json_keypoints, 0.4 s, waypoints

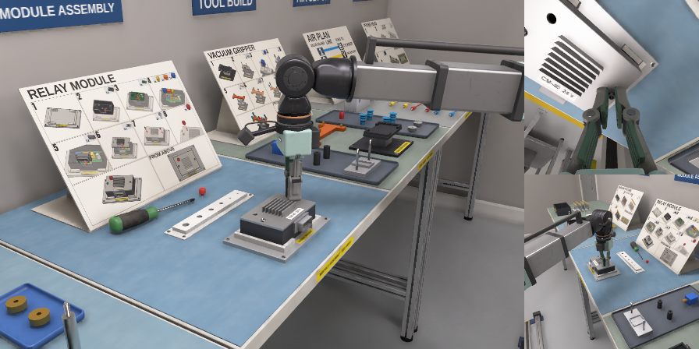R 421 -596 64, 0 1 -100, -73 -68 0, 8. Camera 1190 -179 446, -78 -50 -37, -53 85 -1
{"arm": {"points": [421.4, -596.9, 184.4, 431.6, -586.5, 64.5, 411.0, -605.5, 64.3]}}

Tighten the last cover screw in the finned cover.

{"arm": {"points": [420.7, -597.7, 184.2, 434.9, -581.1, 64.2, 406.2, -613.2, 64.1]}}
